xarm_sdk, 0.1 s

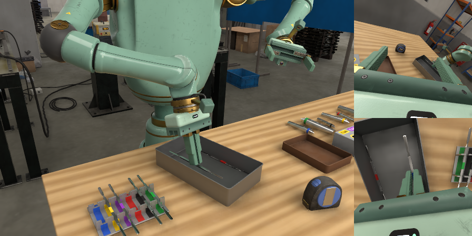R 511 -88 906, 32 7 -94, 43 -90 7, 5. L 383 268 1090, 88 -45 -14, -41 -88 24, 110. Camera 1068 -336 1289, -86 31 -41, 34 94 0
right.set_servo_cartesian([511.1, -88.0, 906.2, 175.5, -18.7, 26.8])
right.set_gripper_position(36)
left.set_servo_cartesian([383.4, 267.8, 1089.8, 119.2, -73.9, 34.7])
left.set_gripper_position(850)

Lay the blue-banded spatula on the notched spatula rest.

right.set_servo_cartesian([511.2, -84.4, 931.6, 179.0, -18.5, 25.6])
right.set_gripper_position(0)
left.set_servo_cartesian([383.2, 267.5, 1089.8, 119.3, -73.9, 34.7])
